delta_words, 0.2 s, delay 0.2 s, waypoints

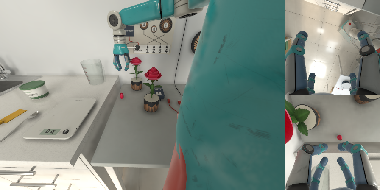R -112 181 540, 1 100 0, -72 1 -69, 34, tips 0 -23 123, 24 0 123, 0 24 123, -23 0 123. L -398 -146 -102, 0 100 0, 51 0 86, 126, tips 0 73 123, 73 0 123, 0 -73 123, -73 0 123. Base. Head -59 34. Camera 1220, 0 57 83, 100 0 0

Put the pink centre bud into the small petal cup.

R left 16 down 51 near 19 cw 2 open 1t500500500i499500499m500500500r500500500 L right 0 B501500500
